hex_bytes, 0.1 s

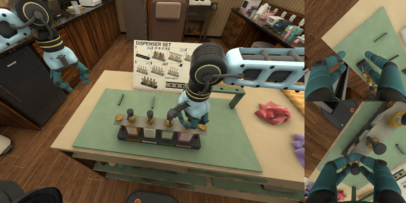R 124 349 225, 5 100 4, -56 0 83, 0, tips 18 -5 128, 19 5 128, -19 17 130, -19 -17 130. L -293 288 355, 1 100 0, 72 -1 69, 43, tips 19 30 131, 19 -30 131, -19 -30 131, -19 30 131. Base. Camera 546, 0 74 67, 100 0 0

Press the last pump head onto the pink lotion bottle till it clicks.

7FF80080F800800800FFF8008008008008008008008008008008008008008008008008008009CA800800800800800800800800800800800800800800800
